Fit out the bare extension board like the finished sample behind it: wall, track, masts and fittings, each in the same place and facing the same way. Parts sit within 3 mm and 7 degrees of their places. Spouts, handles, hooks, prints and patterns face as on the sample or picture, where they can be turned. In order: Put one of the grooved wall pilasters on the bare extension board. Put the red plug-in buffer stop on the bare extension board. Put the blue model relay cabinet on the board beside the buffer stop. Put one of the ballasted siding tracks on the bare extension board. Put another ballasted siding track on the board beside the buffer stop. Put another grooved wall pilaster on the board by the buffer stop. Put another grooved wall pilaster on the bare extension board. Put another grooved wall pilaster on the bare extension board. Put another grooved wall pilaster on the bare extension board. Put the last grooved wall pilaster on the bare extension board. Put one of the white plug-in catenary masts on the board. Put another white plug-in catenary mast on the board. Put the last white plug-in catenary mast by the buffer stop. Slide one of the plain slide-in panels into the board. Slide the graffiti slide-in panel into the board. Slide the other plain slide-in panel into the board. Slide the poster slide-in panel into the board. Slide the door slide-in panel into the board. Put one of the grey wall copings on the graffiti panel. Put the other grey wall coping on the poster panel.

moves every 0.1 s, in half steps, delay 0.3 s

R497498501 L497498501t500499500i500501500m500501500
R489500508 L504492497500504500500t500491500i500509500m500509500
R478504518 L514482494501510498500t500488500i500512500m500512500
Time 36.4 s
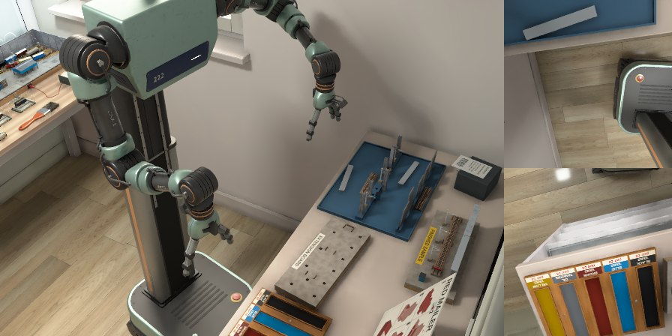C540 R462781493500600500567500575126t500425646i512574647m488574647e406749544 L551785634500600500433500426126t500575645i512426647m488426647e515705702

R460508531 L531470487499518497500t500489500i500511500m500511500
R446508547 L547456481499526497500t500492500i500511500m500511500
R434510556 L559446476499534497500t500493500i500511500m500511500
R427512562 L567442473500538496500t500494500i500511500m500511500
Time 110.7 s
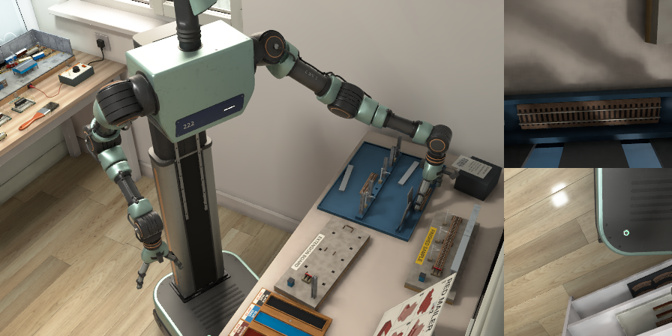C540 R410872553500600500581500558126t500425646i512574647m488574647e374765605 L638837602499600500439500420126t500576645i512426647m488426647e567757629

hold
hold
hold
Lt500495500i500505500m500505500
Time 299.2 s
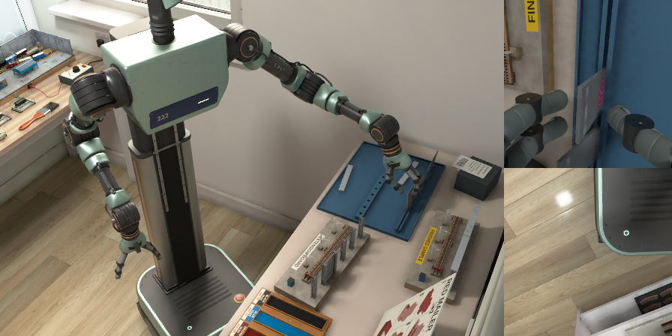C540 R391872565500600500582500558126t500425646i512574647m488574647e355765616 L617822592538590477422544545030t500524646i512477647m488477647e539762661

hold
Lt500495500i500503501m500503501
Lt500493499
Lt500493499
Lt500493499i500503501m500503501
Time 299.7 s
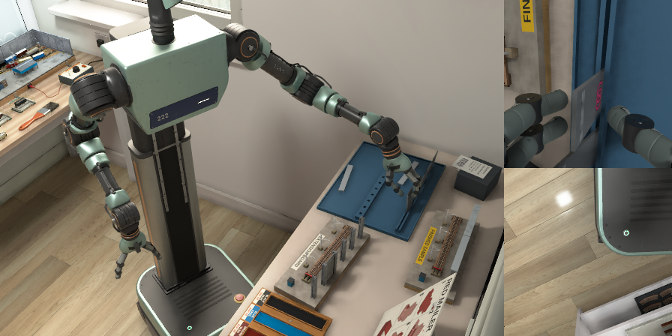C540 R391872565500600500582500558126t500425646i512574647m488574647e355765616 L617824592538590477423544545030t500524646i512477647m488477647e538763660

Lt500493498i500503500m500504500
Lt500493498i500504500m500504499
Lt500493498i500504499m500505499
Lt500494499i500504500m500505500
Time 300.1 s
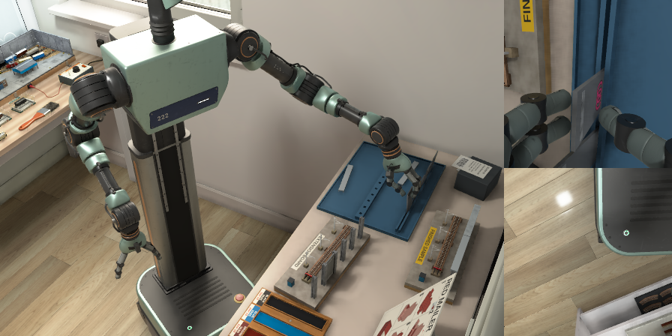C540 R391872565500600500582500558126t500425646i512574647m488574647e355765616 L617824592538590477423544545020t500516645i512479648m488479648e538763660

Lt500494499i500504500m500504500
Lt500494498i500504499m500505499
Lt500494498i500505499m500506498
Lt500494498i500505499m500507498
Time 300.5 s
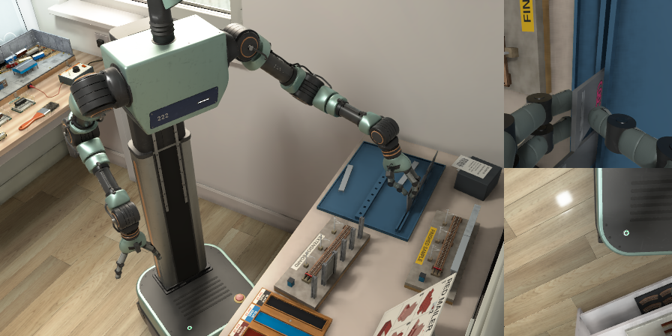C540 R391872565500600500582500558126t500425646i512574647m488574647e355765616 L618824592538590477423544545005t500507643i512484648m488485648e538763660

L497496501t500494498i500505499
L496484503
L495470502i500506498m500507498
L495454502i500507498
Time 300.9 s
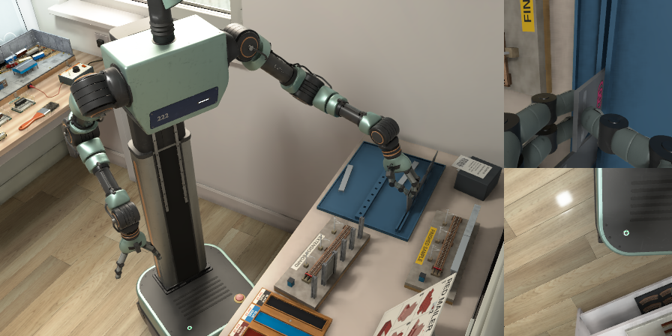C540 R391872565500600500582500558126t500425646i512574647m488574647e355765616 L618824592538590477423544545000t500503642i512487648m488487648e538763660

L496438500
L487422491502500501500
L473414482502502501500
L449426463503504504500
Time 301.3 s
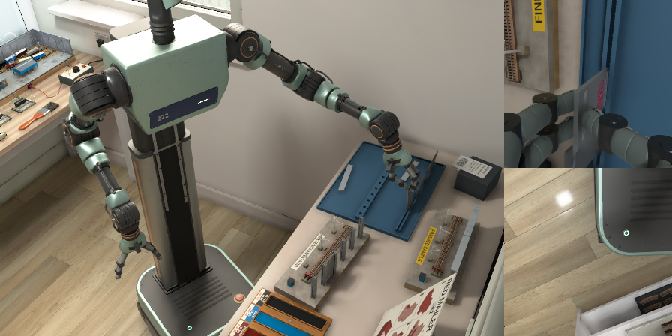C540 R391872565500600500582500558126t500425646i512574647m488574647e355765616 L617817592538590477423544545000t500503642i512487648m488487648e540760663

L428448451504504504500
L417464438504504504500
L411474436504504506500
L411478436504504506500
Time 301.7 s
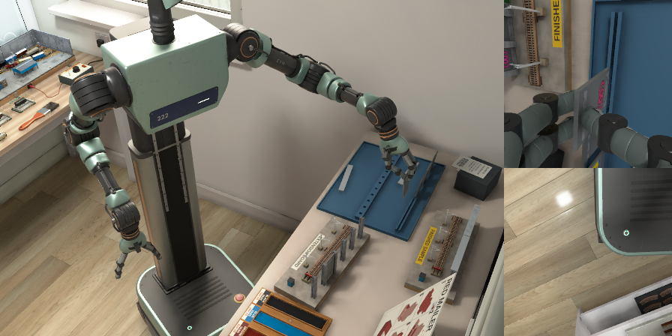C540 R391872565500600500582500558126t500425646i512574647m488574647e355765616 L610801587536591478423542548000t500503642i512487648m488487648e543755665

L410478435504504506500
L410478435504506506500
L411478436504506506500
L412478438504504506500
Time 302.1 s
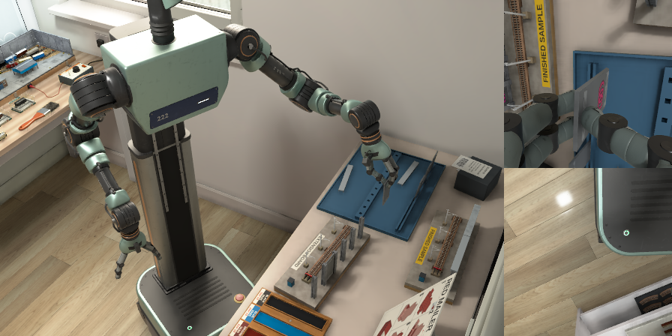C540 R391872565500600500582500558126t500425646i512574647m488574647e355765616 L591796574532593480423538551000t500503642i512487648m488487648e538765654

L418480441502504505500
L437490455503504504500
L460502473
L481514488
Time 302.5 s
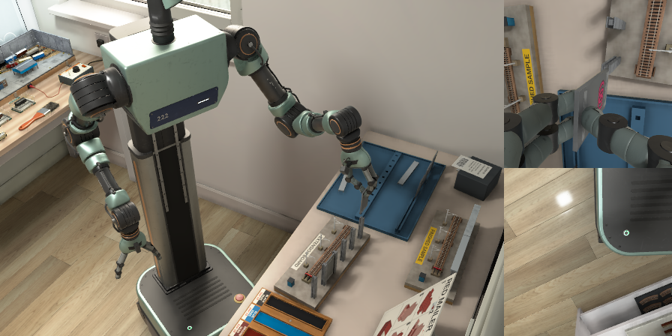C540 R391872565500600500582500558126t500425646i512574647m488574647e355765616 L572792560527594481423533555000t500503642i512487648m488487648e525776634

L494520499
L498514504
hold
hold
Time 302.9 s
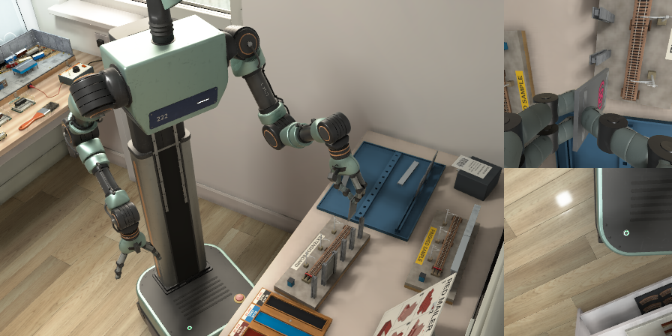C540 R391872565500600500582500558126t500425646i512574647m488574647e355765616 L565794555526595482423531556000t500503642i512487648m488487648e515780623

hold
L505498498496500503500
L513498497492500503500
L517500497490502502500
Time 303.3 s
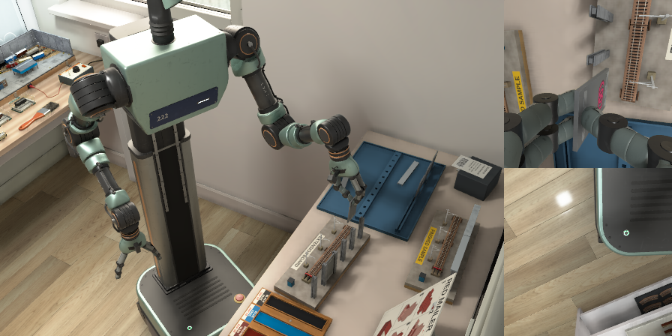C540 R391872565500600500582500558126t500425646i512574647m488574647e355765616 L565794555526595482423531556000t500503642i512487648m488487648e514780623

L514502498489502504500
L514500498491500504500
L513498497492500503500
hold
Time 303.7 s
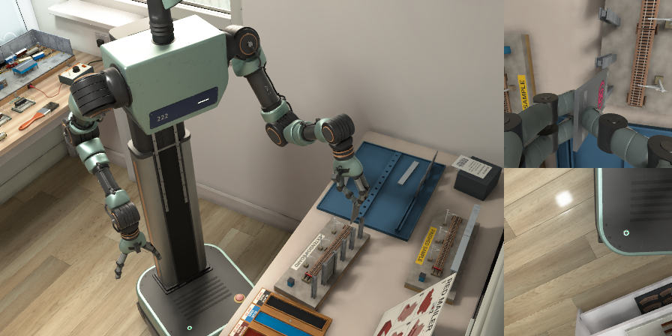C540 R391872565500600500582500558126t500425646i512574647m488574647e355765616 L567795554524594476423533555000t500503642i512487648m488487648e518779626

L502498501
hold
hold
L497498501
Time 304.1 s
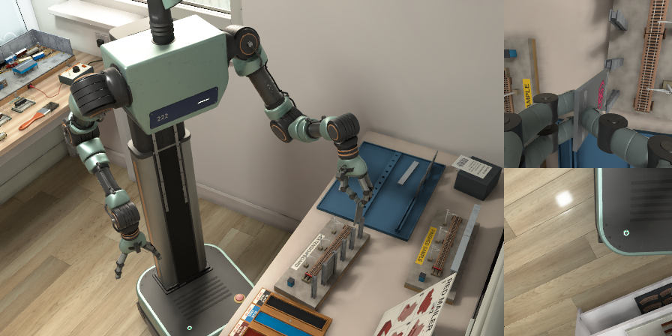C540 R391872565500600500582500558126t500425646i512574647m488574647e355765616 L569795553522594472423534553000t500503642i512487648m488487648e522778630

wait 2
L497502501
L497506501498500499500
L499506502
L501504503
hold
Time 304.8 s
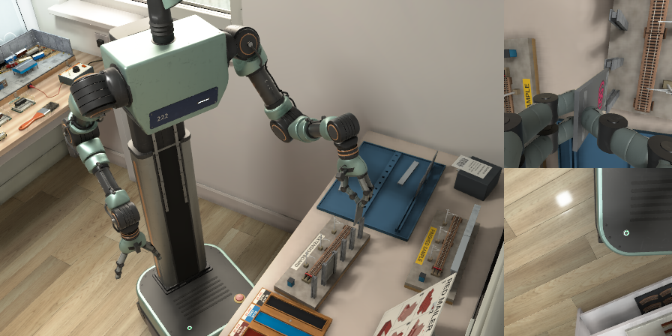C540 R391872565500600500582500558126t500425646i512574647m488574647e355765616 L569795553522594472423534553000t500503642i512487648m488487648e521778630

L497504501503500499500
L496504498504500497500
L496506496504500496500
L496506496507500495500
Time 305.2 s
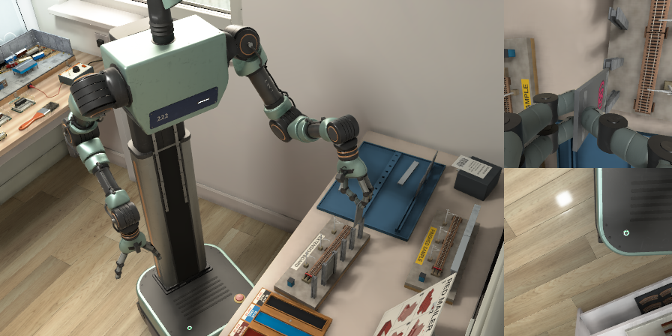C540 R391872565500600500582500558126t500425646i512574647m488574647e355765616 L570796553522593471423535553000t500503642i512487648m488487648e521778631

L494506495507500495500
hold
hold
hold
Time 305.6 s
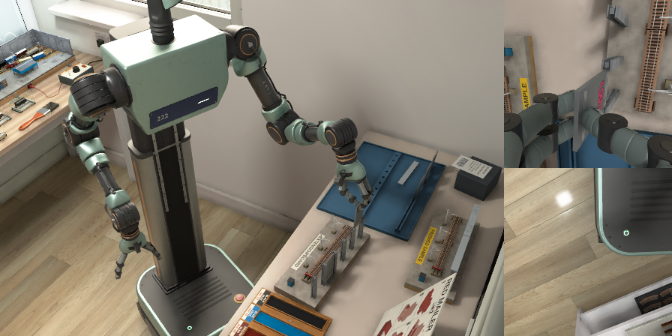C540 R391872565500600500582500558126t500425646i512574647m488574647e355765616 L569798553525594476424535555000t500503642i512487648m488487648e517780626

hold
L499498502
hold
L499498502
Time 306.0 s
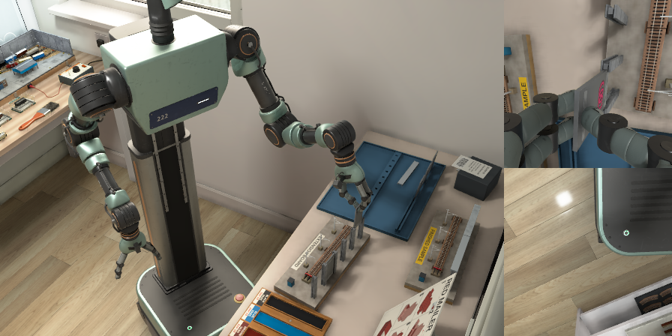C540 R391872565500600500582500558126t500425646i512574647m488574647e355765616 L569799552526594477424535555000t500503642i512487648m488487648e516780626

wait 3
L498510499503498499500
L498522499504498497500
L496532498
L497540501
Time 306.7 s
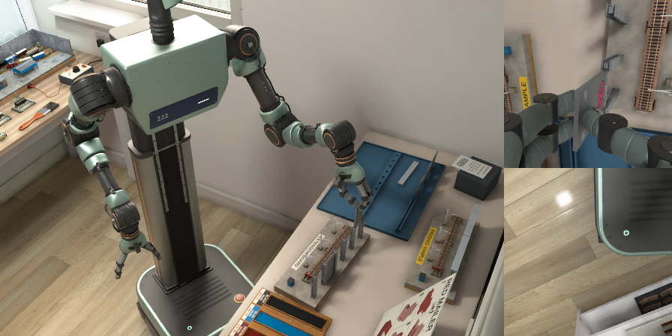C540 R391872565500600500582500558126t500425646i512574647m488574647e355765616 L569799552526594477424535555000t500503642i512487648m488487648e517780626

L499548502
L499550502
L499546502
L497538501
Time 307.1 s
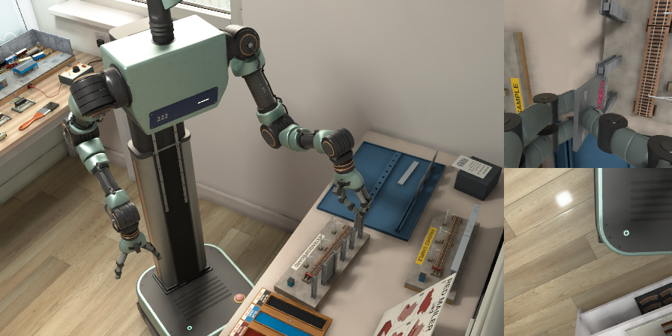C540 R391872565500600500582500558126t500425646i512574647m488574647e355765616 L569806552527594478424535555000t500503642i512487648m488487648e513781626

L497528501
L499518502
L499508502
hold
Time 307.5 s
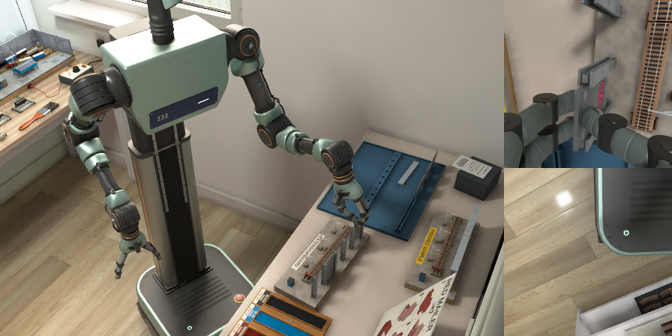C540 R391872565500600500582500558126t500425646i512574647m488574647e355765616 L569817552527594478424535555000t500503642i512487648m488487648e510783628

hold
Lt500497498i500502499m500502499
Lt500499500i500501500m500501500
L499492502t500502500i500499500m500499500
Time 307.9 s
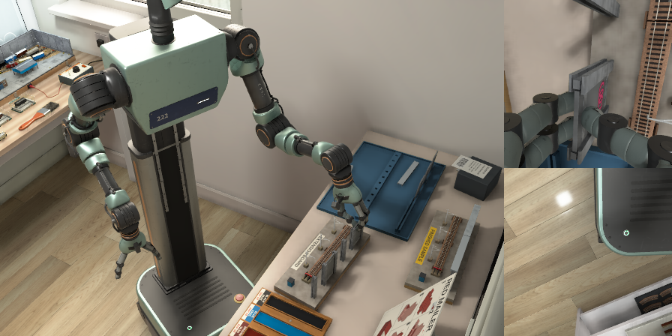C540 R391872565500600500582500558126t500425646i512574647m488574647e355765616 L569818552527594478424535555000t500503642i512487648m488487648e510783628

L499484502t500503500i500497500m500497500
L500470500t500504500i500496500m500496500
L500462500t500510501i500493499m500493499
L500464500t500516502i500491499m500491499
L497472501t500514502i500494499m500494499
L497484501t500510502
